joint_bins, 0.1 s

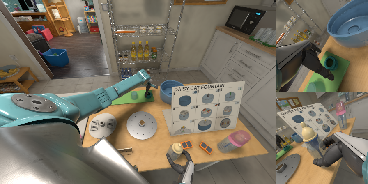R joints -23 -3 -25 104 -22 -10 81, 348 17 55, 41 80 -44, 89 -45 0, 50, tips 15 13 124, 21 77 125, 4 78 125. L joints 42 30 -29 66 19 -60 36, 610 371 70, -1 0 -100, -94 -35 1, 66, tips 15 8 124, 15 -102 125, 7 -43 74. Torso joints 363. Base. Head 40 45. Camera 112 52 642, 54 45 -71, 64 -76 0

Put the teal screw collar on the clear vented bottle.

128 128 128 128 128 128 128 93 128 128 128 128 128 128 128 128 128 128 128 128 128 128 128 128 174 128 128 128 128 128 128 128 128 128 128 128 128 128 128 128
